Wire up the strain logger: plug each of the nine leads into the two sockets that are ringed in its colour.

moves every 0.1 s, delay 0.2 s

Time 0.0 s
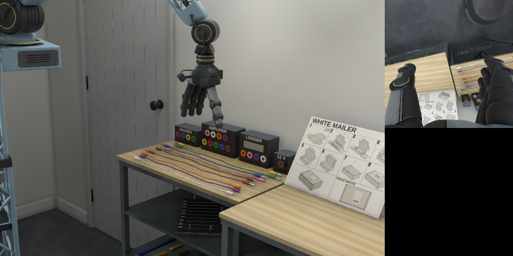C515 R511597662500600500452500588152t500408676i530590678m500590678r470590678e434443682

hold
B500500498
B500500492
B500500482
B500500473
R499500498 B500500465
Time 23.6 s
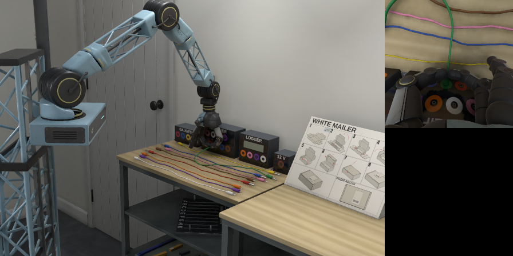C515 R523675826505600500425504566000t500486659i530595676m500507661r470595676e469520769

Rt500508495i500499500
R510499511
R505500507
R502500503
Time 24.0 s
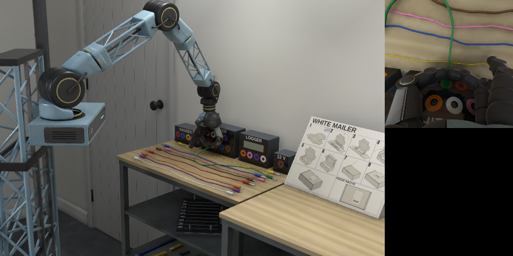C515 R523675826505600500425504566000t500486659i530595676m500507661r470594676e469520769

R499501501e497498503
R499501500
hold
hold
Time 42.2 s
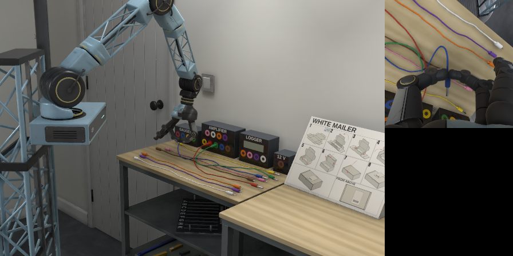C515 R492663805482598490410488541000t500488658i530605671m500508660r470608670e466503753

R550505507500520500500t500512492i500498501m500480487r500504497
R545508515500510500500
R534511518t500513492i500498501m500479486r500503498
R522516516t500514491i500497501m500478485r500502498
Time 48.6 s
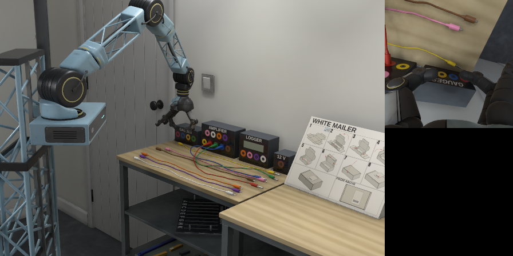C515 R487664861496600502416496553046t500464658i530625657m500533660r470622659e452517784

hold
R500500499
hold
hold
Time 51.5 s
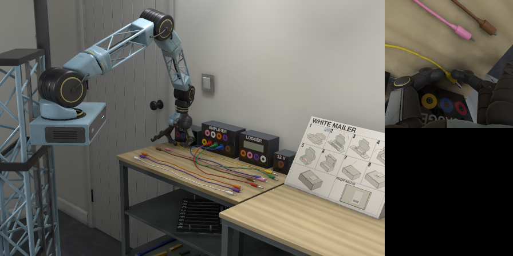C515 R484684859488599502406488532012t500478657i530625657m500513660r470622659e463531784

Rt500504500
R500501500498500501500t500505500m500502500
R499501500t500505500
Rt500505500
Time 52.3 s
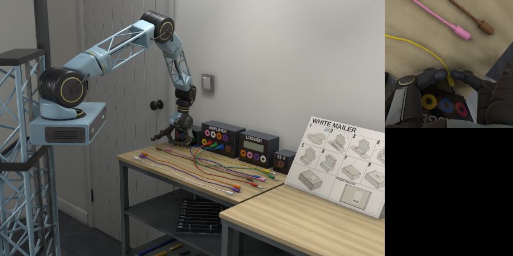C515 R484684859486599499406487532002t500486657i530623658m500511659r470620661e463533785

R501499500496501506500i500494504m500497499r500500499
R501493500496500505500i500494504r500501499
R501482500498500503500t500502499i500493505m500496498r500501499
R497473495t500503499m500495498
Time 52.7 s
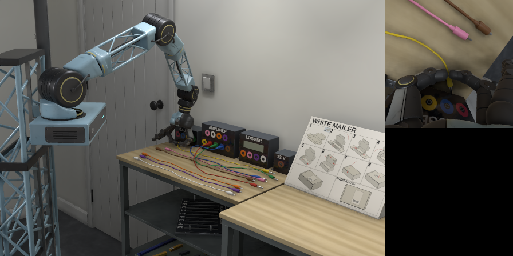C515 R484683859480598495407483534001t500486657i530617663m500510659r470615665e465536785

R493470487500501499500i500495504m500494497r500501499
R487474472499504498500t500504499i500494504m500493497r500501500
R482480456498507497500i500493504m500493497
R481484444497509496500t500505498i500493505m500492496r500501499e480453480
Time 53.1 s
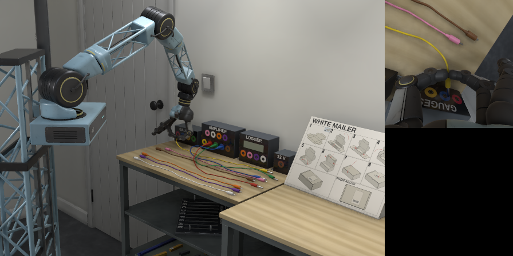C515 R481672854481598495408484536000t500487656i530611667m500509659r470612668e462524780

R484485441496511495500t500506497i500495503m500491495r500498501
R494486443494514494500m500490494r500496502
R507488445492517493500t500507497i500499500m500489494
R527493464492518493500i500502499r500496502
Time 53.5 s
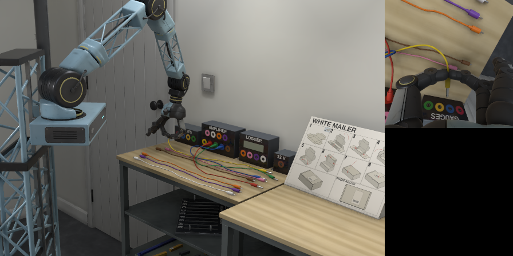C515 R475666830488599493414493551000t500487657i530604672m500508659r470611668e453505772

R545499490492517494500t500508496m500488493r500497502
R551505513493512496500m500486492
R545508523t500509495r500498501e513530519
R532511522i500499501m500485491r500498501e512528516
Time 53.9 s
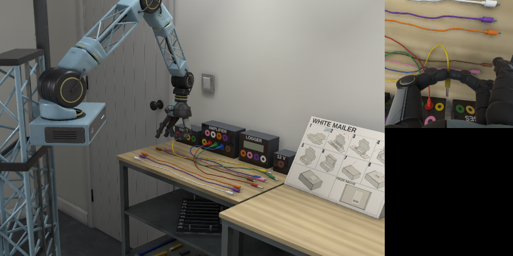C515 R490665822493599485429506570000t500487657i530606670m500508660r470607670e453506774

R521516517t500510494i500498501m500484490r500498501e511525513
R514519512e509522511
R510518509t500511494i500497501m500482489r500498501e506518509
R506512505t500511493i500498501m500482488r500497502
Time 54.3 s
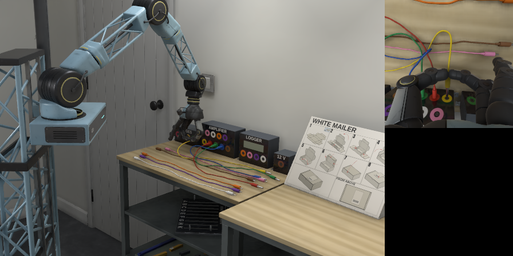C515 R501671830493598483429507570000t500488657i530604671m500508660r470605671e458517779

R502506502
Rt500513493i500498501m500480487r500497502
Rt500513492i500497502m500479486r500497501
hold
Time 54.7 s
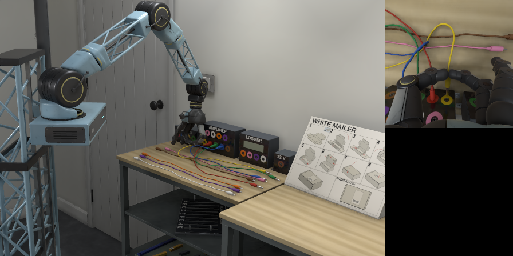C515 R502674831494598484429507570000t500488658i530602672m500508660r470602673e459521781

R500500500t500514491i500497502m500478485r500497501
Ri500497501m500477484r500498501
Rt500515490i500497501m500476483r500497502
Ri500497501r500497502
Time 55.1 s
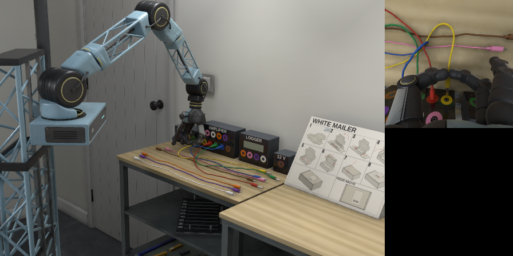C515 R502674831494598484429507570000t500488658i530599675m500508660r470599674e459521781

R502500501
R504501503500500501500
R506501504
R506501504i500498501r500499500
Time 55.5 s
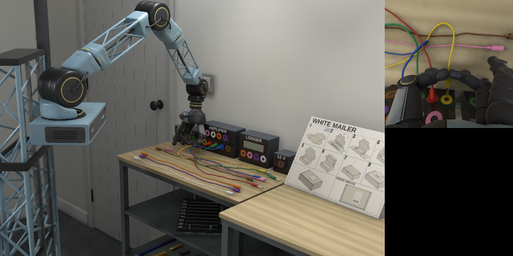C515 R503674832493598484429507570000t500488658i530596675m500508660r470596676e459522781

R505500505
R505500505
R504500504
hold
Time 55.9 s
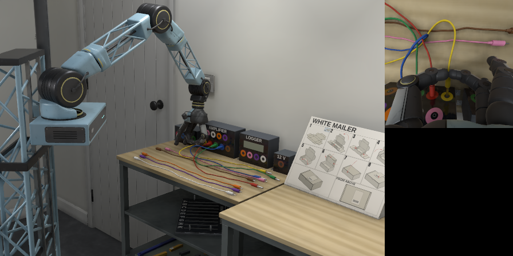C515 R505675834493598484429506570000t500488658i530595676m500508660r470595676e461524782

hold
R502499501502499498500
R504499503504498496500t500513492m500479486r500499500
R504499504505498495500t500511493m500482488
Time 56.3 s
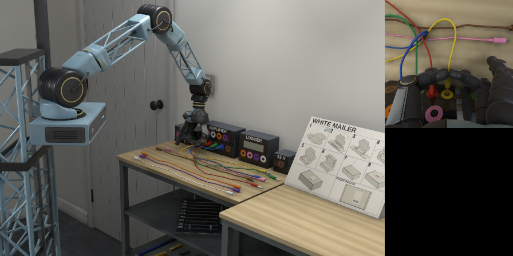C515 R506675835494599485429506570000t500488658i530595676m500508660r470595676e461524782

R505499505505498494500t500510494m500484490
R505500506505498494500t500509495m500485491
R505499506506497495500m500486492
R506498506506497495500t500508495m500487492
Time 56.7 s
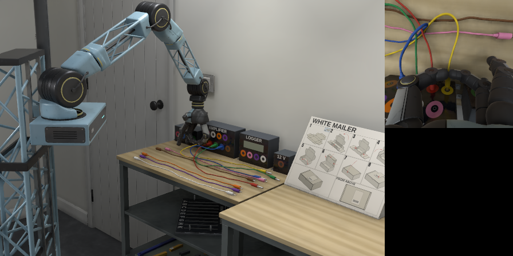C515 R508675837502600491428507568000t500488658i530595676m500508661r470594676e459521781

R507498508506498495500
R508498509m500488493
R510497510t500508495
R510497511r500501500
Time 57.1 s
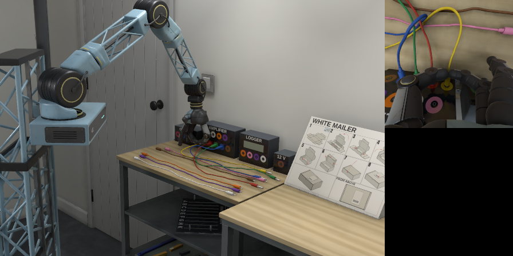C515 R510675839507600498426507567000t500488659i530595676m500509661r470594676e458519780

R512497512501499499500t500507495
R513497514
Rm500488493
R509497510
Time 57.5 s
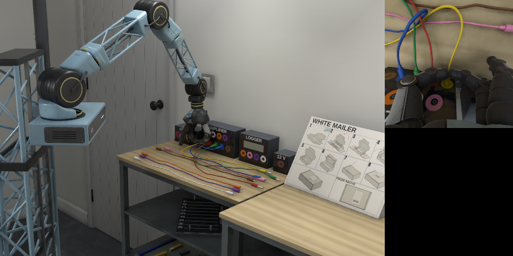C515 R510675839507600497425507566000t500488659i530595676m500509661r470595676e458520781

R505498505
R501499502
R498500499
R498500498
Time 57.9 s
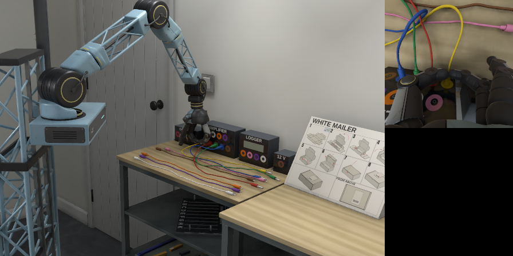C515 R510675839508600498426507566000t500487659i530595676m500509661r470595676e458519780

hold
hold
Rt500506496i500503499m500490494r500503499
R499500499t500500497i500514493m500498496r500514493
Rt500494499i500517491m500507498r500517491
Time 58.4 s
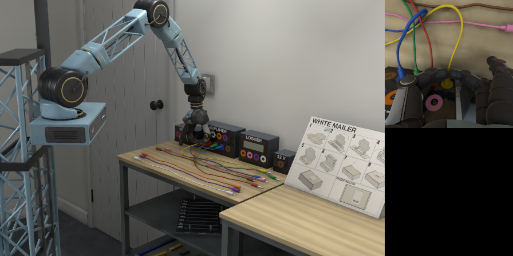C515 R510675839508600499425507566000t500487659i530595676m500509661r470595676e458518780

R499498499t500492500i500521487m500510499r500521487
R497489498t500492500i500516489m500510501r500516489
R493480498500502500500t500495500i500512490m500505501r500512491
R484476497500508501500t500498500i500507494r500506494
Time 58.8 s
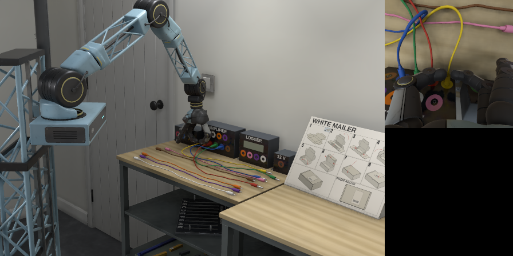C515 R510673839508600498425507566013t500481658i530618663m500517660r470618663e457517780

R473479497501515502500i500505496r500504496
R464485497502524502500
R460490497502531503500
R458494498502534503500e470484509
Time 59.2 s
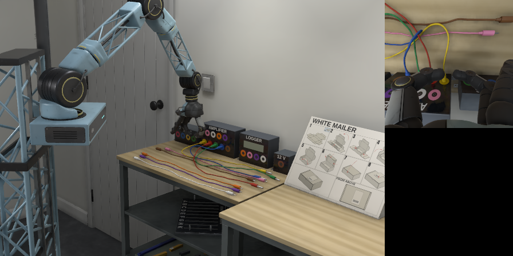C515 R499665838506600499441504581016t500479658i530623659m500518660r470624657e449508778

R459496500503535503500e469486509
R460498501503535503500
R461499501503535502500
R464501502503533501500
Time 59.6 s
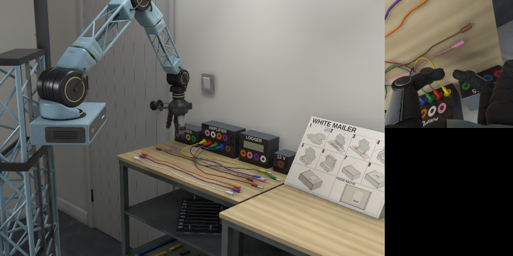C515 R482663838502600502489498599016t500479658i530623659m500518660r470624657e437502782

R466503503504529501500
R473503502503521501500
R481502501501513500500
R488501501500506500500
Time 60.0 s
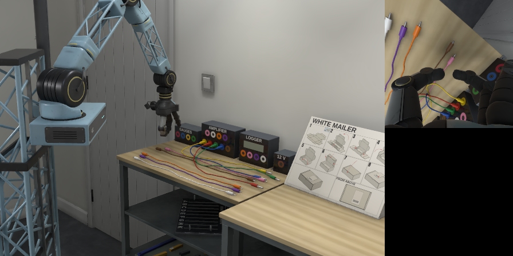C515 R468664839502600506531494595016t500479658i530623659m500518660r470624657e426498785

R494501500500502500500
R500500499
hold
hold
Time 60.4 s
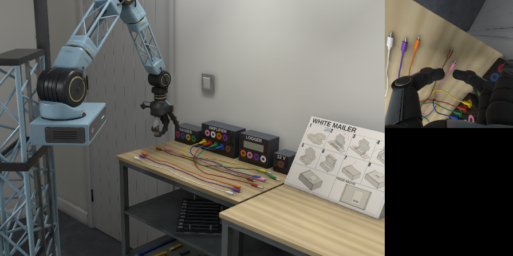C515 R465664839503600506537493593016t500479658i530623659m500518660r470624657e423498786

hold
hold
R500508499
R500518500499500501500
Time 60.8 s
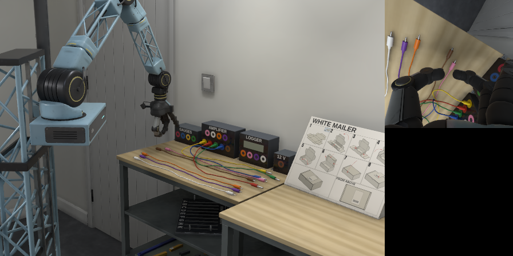C515 R465664839503600506536493593016t500479658i530623659m500518660r470624657e423498786

R500527500498499501500
R499532500498499501500
R499531500
R499527499
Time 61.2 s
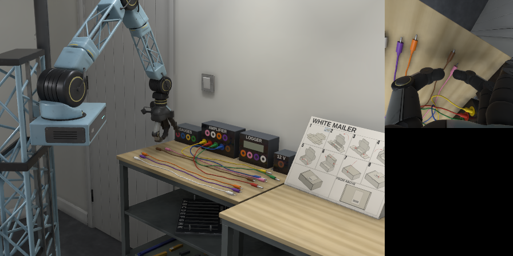C515 R465674839501600504536496593016t500479658i530623659m500518660r470624657e427505791

R500520499500500500500
R500514499t500502500m500499500
R500506500500500499500t500505500m500495500
R500502500500500498500t500505500
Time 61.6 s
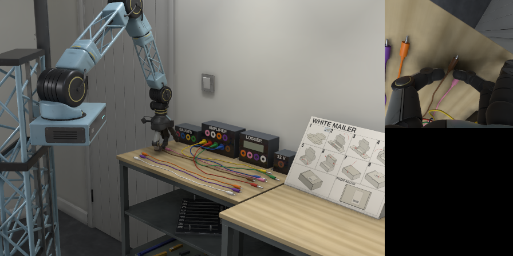C515 R464684839501600503536497593016t500479658i530623659m500518660r470624657e430512795

R500500500500500498500t500505500m500496501
R499500500500500498500t500504500m500495500
R500500499500500498500t500504500m500500501
R499500499500500498500t500501499i500501499m500496498r500499501
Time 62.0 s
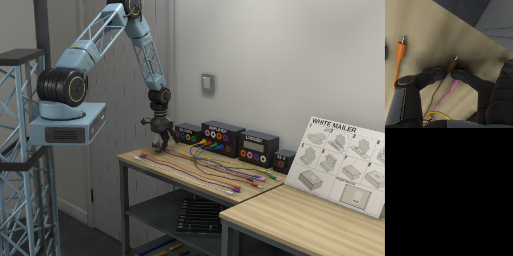C515 R464684839504600503536496593006t500484658i530623659m500513660r470624657e428512796

Rt500501498i500499500m500495497r500496503
R500500500500500498500t500503498i500497502m500493497r500494505
Rt500502499i500497503m500496499r500493506
Rm500497499
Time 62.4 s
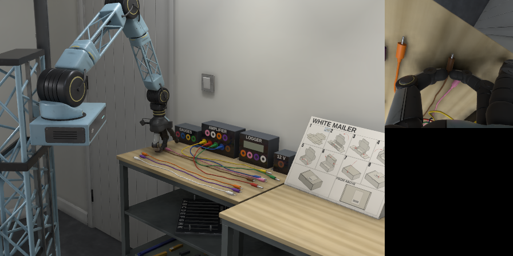C515 R464684839506600503535495593000t500486657i530619662m500509658r470621660e426512797

Rt500502499i500501499r500494505
Rm500497499r500494504
Ri500499501
R499500500499500496500i500497502
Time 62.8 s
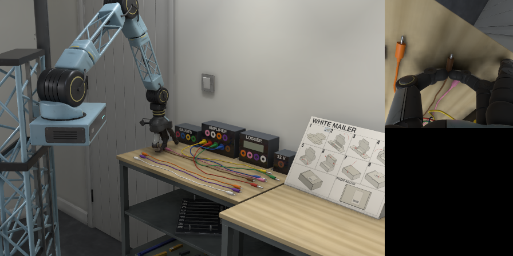C515 R464684839507600503535495593000t500486657i530617663m500509659r470614665e425512798

R499500500499500491500t500503499i500498502
R497500500499499487500i500499500m500497499e452504520
R499493500499499488500i500499500r500501500e460499512
R500483500i500500499r500502499e476491500
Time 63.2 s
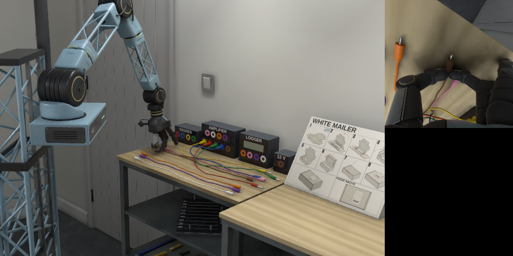C515 R464684839517599502534492594000t500487657i530615665m500509659r470612667e414513802

R503474497500502498500i500499501m500496498
R504469492500506500500t500503499i500497502m500495498r500498501
R509471483499514502500t500504498i500494504m500494497r500496502
R514478473498523504500i500493505m500493497r500494503
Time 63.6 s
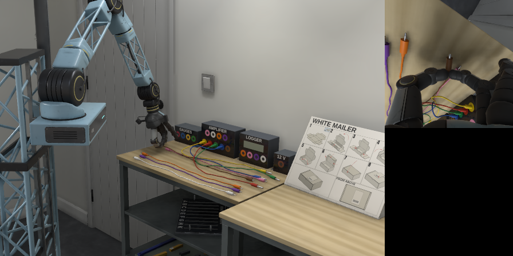C515 R465675837522598501537491592000t500487657i530614665m500509659r470613666e407506799

R520484467498530504500t500505498i500494504m500492496r500495503
R521485466499533505500t500505497m500492495
R522487465500534505500t500506497m500491495
R524488465501534505500t500507496m500490494
